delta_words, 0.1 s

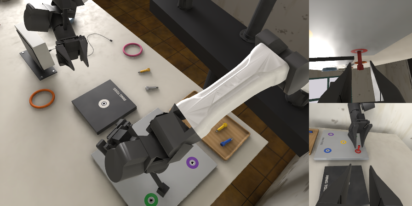R -185 439 441, 42 36 -83, -87 -9 -49, 36. L -76 558 238, -66 60 46, -57 0 -82, 36. Camera 1406, 3 81 59, 100 -4 0

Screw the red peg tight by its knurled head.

R right 0 tipaway 0 L right 8 down 8 away 3 tipaway 1 ccw 3 tipright 2
